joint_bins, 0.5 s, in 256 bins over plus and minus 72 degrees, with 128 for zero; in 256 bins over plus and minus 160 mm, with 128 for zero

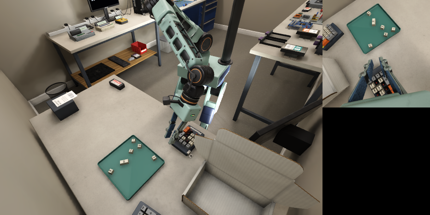R joints 21 47 65 106 -77 64 -76, 564 152 81, 38 -19 -90, -46 -89 0, 24. Torso joints 322. Base. Camera 888 382 642, -55 -45 -70, -58 81 -7

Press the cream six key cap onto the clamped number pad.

139 153 125 76 161 145 106 44 128 128 128 128
